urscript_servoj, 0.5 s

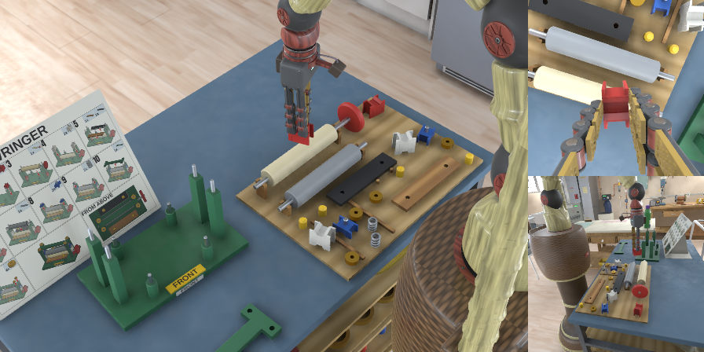R joints 8 19 32 94 -1 34 -28, 576 -75 1063, 0 -1 -100, -35 94 -1, 29. Torso joints 411. Base. Camera -245 782 2110, 52 -47 -71, -70 -71 -4
servoj([0.1341, 0.3376, 0.5623, 1.6362, -0.0149, 0.6013, -0.4824])
rq_move(200)
set_torso([0.411])
set_base([0.000, 0.000, 0.0000])

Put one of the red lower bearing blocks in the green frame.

servoj([-0.1219, 0.3366, 0.5235, 1.5957, -0.0041, 0.6852, -0.0889])
rq_move(218)
set_base([0.000, 0.000, 0.0001])
